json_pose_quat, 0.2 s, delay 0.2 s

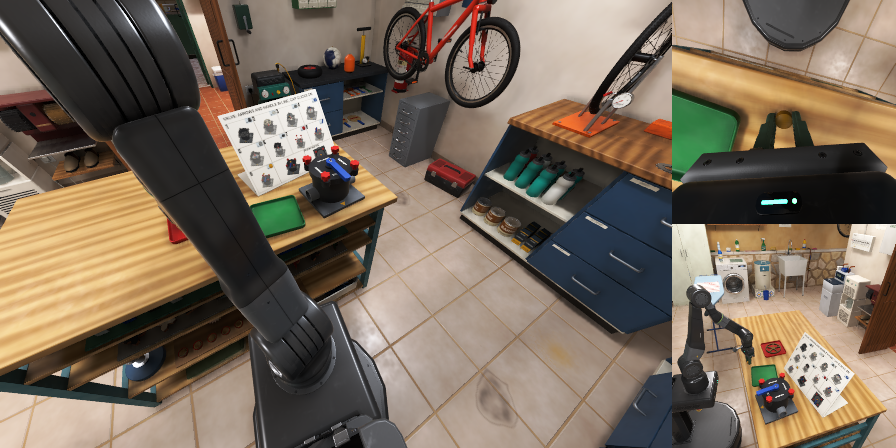R 401 108 14, 0 0 -100, -47 88 0, 23. Base. Camera -96 -28 586, 63 -24 -74, -36 -93 0
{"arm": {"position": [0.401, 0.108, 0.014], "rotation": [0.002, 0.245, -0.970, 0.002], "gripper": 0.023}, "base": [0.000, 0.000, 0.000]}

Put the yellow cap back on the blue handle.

{"arm": {"position": [0.404, 0.103, 0.033], "gripper": 0.000}}
